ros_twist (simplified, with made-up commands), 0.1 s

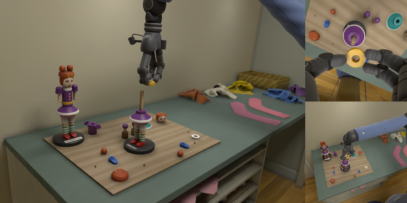R 719 45 266, 1 0 -100, 11 -99 0, 31, tips 0 -29 159, 15 24 160, -15 24 160. Camera 290 885 488, 42 -86 -30, -89 -46 6

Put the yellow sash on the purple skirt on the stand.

twist: {linear: {x: 0.007, y: -0.002, z: -0.010}, angular: {x: 0.00, y: 0.00, z: 0.00}}
gripper: {position: 0.016}
thumb: {thumb_x: 0.000, thumb_y: 0.000, thumb_z: 0.000}
index: {index_x: 0.000, index_y: 0.000, index_z: 0.000}
middle: {middle_x: 0.000, middle_y: 0.000, middle_z: 0.000}
